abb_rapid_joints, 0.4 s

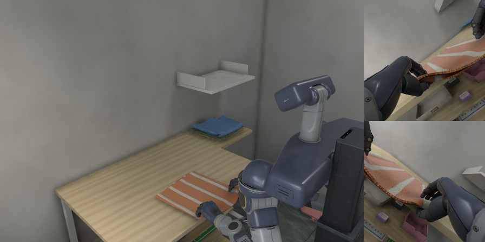R joints 4 -36 -9 119 62 -11 -68, 398 -112 814, 65 16 -74, 72 18 67, 29, tips 15 22 125, 21 66 126, 4 67 125, -12 66 122, -28 66 109. L joints -34 -37 6 121 114 15 -107, 390 105 820, 65 -16 -74, -72 18 -67, 2, tips 16 -40 123, 22 -57 125, 4 -56 126, -13 -51 122, -27 -53 109. Torso joints 516. Base. Camera -323 919 1735, 66 -64 -39, -70 -71 -3
T_ROB_R: MoveAbsJ [3.7,-36.4,-8.6,119.4,61.6,-11.1,-68.4], vmax, fine, tool0;
T_ROB_R: g_MoveTo 29.2;
T_ROB_R: Set_thumb [15.4,22.1,124.7];
T_ROB_R: Set_index [21.0,65.8,125.6];
T_ROB_R: Set_middle [4.0,66.7,125.1];
T_ROB_R: Set_ring [-12.4,65.7,121.9];
T_ROB_R: Set_little [-27.7,65.6,109.3];
T_ROB_L: MoveAbsJ [-34.3,-37.4,6.3,121.1,113.6,15.4,-107.4], vmax, fine, tool0;
T_ROB_L: g_MoveTo 2.0;
T_ROB_L: Set_thumb [15.9,-39.6,123.2];
T_ROB_L: Set_index [21.5,-56.9,125.4];
T_ROB_L: Set_middle [4.1,-56.3,125.7];
T_ROB_L: Set_ring [-12.8,-50.8,121.8];
T_ROB_L: Set_little [-27.4,-52.5,108.9];
Set_torso [516.4];
Set_base [0.0,0.0,0.0];

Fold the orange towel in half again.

T_ROB_R: MoveAbsJ [4.6,-37.8,-8.6,120.9,62.5,-12.1,-69.6], vmax, fine, tool0;
T_ROB_R: g_MoveTo 12.5;
T_ROB_R: Set_thumb [14.8,31.6,124.8];
T_ROB_R: Set_index [21.0,56.4,125.7];
T_ROB_R: Set_middle [4.0,58.7,125.2];
T_ROB_R: Set_ring [-12.4,56.0,122.0];
T_ROB_R: Set_little [-27.8,57.5,109.3];
T_ROB_L: MoveAbsJ [-34.4,-37.4,6.4,121.2,113.7,15.5,-107.5], vmax, fine, tool0;
T_ROB_L: g_MoveTo 0.0;
T_ROB_L: Set_thumb [16.7,-54.8,116.9];
T_ROB_L: Set_index [20.0,-46.3,121.3];
T_ROB_L: Set_middle [4.4,-50.8,123.3];
T_ROB_L: Set_ring [-12.7,-51.0,121.5];
T_ROB_L: Set_little [-27.3,-52.5,108.9];
Set_base [0.0,-0.2,0.0];
